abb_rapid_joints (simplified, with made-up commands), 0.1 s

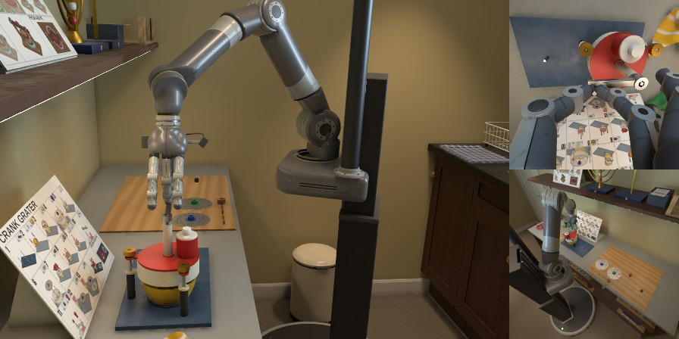R joints -30 25 28 101 -21 59 -68, 372 469 257, -5 16 -99, -34 93 17, 2, tips 0 -15 175, 30 94 176, 0 11 178, -30 94 177. Torso joints 790. Base. Camera -135 1535 672, 24 -93 -28, -96 -26 3
MoveAbsJ [-30.3,25.5,27.8,100.7,-20.9,59.5,-67.8], v10, fine, tool0;
g_MoveTo 2.1;
Set_thumb [0.0,-14.6,174.7];
Set_index [30.3,94.1,175.9];
Set_middle [0.0,10.7,177.8];
Set_ring [-30.3,94.2,176.6];
Set_torso [790.1];
Set_base [0.0,0.0,0.0];

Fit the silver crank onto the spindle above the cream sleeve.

MoveAbsJ [-30.4,25.7,27.8,101.1,-20.8,58.6,-67.5], v30, fine, tool0;
g_MoveTo 0.0;
Set_thumb [0.0,-4.7,170.9];
Set_index [30.3,94.2,175.8];
Set_middle [0.0,-8.2,168.8];
Set_ring [-30.3,94.1,176.7];
Set_base [0.1,0.0,0.0];
